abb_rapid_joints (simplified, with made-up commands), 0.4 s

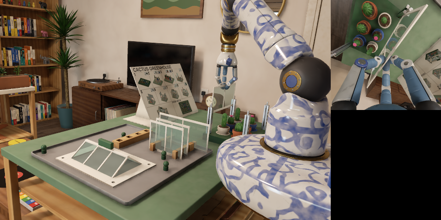R joints 22 47 -44 73 32 71 -65, 441 -410 216, 0 -2 -100, 100 -1 0, 0, tips 0 -9 145, 5 3 145, -5 4 144. Torso joints 589. Base. Camera -59 727 410, 56 -79 -25, -80 -59 6
MoveAbsJ [22.0,47.1,-43.7,73.4,31.6,70.8,-65.3], v10, fine, tool0;
g_MoveTo 0.0;
Set_thumb [0.0,-9.2,145.0];
Set_index [4.5,3.4,145.2];
Set_middle [-5.3,3.6,144.3];
Set_torso [589.2];
Set_base [0.0,0.0,0.0];

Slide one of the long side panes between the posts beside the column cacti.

MoveAbsJ [22.8,50.8,-40.7,77.5,33.6,63.0,-66.9], v200, fine, tool0;
g_MoveTo 32.8;
Set_thumb [0.0,16.2,127.7];
Set_index [-25.1,-14.6,115.8];
Set_middle [24.3,-14.2,116.8];
Set_base [0.1,0.1,0.0];
